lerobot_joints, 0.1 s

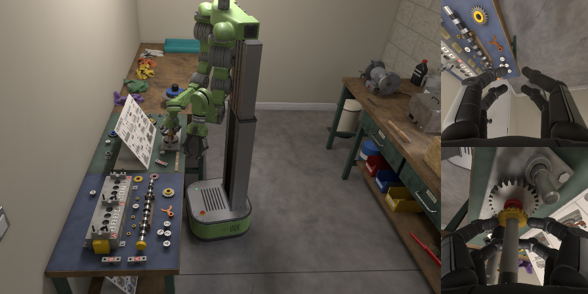R joints -51 -16 45 62 111 132 159, 339 -9 878, 10 -40 -91, 94 34 -5, 42, tips 18 -31 133, 18 27 129, -18 7 125, -18 -7 124. L joints 62 -11 48 101 113 156 23, 281 570 1122, 18 33 -93, -88 47 0, 23, tips 19 19 147, 18 -20 146, -18 -20 147, -18 20 147. Torso joints 846. Base. Camera 483 1741 2023, -22 -78 -58, -97 23 5
{"right_j1.pos": -50.8, "right_j2.pos": -16.3, "right_j3.pos": 45.2, "right_j4.pos": 61.5, "right_j5.pos": 111.5, "right_j6.pos": 132.5, "right_j7.pos": 159.0, "right_grip.pos": 33, "right_thumb_x.pos": 17.8, "right_thumb_y.pos": -31.1, "right_thumb_z.pos": 132.7, "right_index_x.pos": 18.4, "right_index_y.pos": 26.8, "right_index_z.pos": 129.2, "right_middle_x.pos": -18.4, "right_middle_y.pos": 7.0, "right_middle_z.pos": 124.6, "right_ring_x.pos": -18.4, "right_ring_y.pos": -6.9, "right_ring_z.pos": 124.5, "left_j1.pos": 61.7, "left_j2.pos": -11.1, "left_j3.pos": 47.6, "left_j4.pos": 101.5, "left_j5.pos": 112.9, "left_j6.pos": 156.3, "left_j7.pos": 22.9, "left_grip.pos": 18, "left_thumb_x.pos": 18.9, "left_thumb_y.pos": 19.2, "left_thumb_z.pos": 146.7, "left_index_x.pos": 18.4, "left_index_y.pos": -19.7, "left_index_z.pos": 146.4, "left_middle_x.pos": -18.4, "left_middle_y.pos": -19.9, "left_middle_z.pos": 146.8, "left_ring_x.pos": -18.4, "left_ring_y.pos": 20.2, "left_ring_z.pos": 146.7, "t1.pos": 846.3, "forward.pos": 0.0, "left.pos": 0.0, "turn_left.pos": 0.0}

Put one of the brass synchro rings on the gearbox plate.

{"right_j1.pos": -52.1, "right_j2.pos": -14.6, "right_j3.pos": 43.4, "right_j4.pos": 59.7, "right_j5.pos": 110.1, "right_j6.pos": 131.9, "right_j7.pos": 160.9, "right_grip.pos": 22, "right_thumb_x.pos": 18.6, "right_thumb_y.pos": -18.6, "right_thumb_z.pos": 126.9, "right_index_x.pos": 19.4, "right_index_y.pos": 10.9, "right_index_z.pos": 122.2, "right_middle_x.pos": -18.4, "right_middle_y.pos": 6.7, "right_middle_z.pos": 124.5, "right_ring_x.pos": -18.4, "right_ring_y.pos": -6.3, "right_ring_z.pos": 124.5, "left_j1.pos": 61.6, "left_j2.pos": -11.3, "left_j3.pos": 47.7, "left_j4.pos": 101.5, "left_j5.pos": 112.8, "left_j6.pos": 156.4, "left_j7.pos": 22.9, "left_grip.pos": 18, "left_thumb_x.pos": 18.9, "left_thumb_y.pos": 19.0, "left_thumb_z.pos": 146.3, "left_index_x.pos": 18.4, "left_index_y.pos": -19.1, "left_index_z.pos": 146.4, "left_middle_x.pos": -18.4, "left_middle_y.pos": -19.8, "left_middle_z.pos": 146.9, "left_ring_x.pos": -18.4, "left_ring_y.pos": 20.5, "left_ring_z.pos": 146.7, "t1.pos": 846.3, "forward.pos": 0.0, "left.pos": -0.1, "turn_left.pos": 0.0}
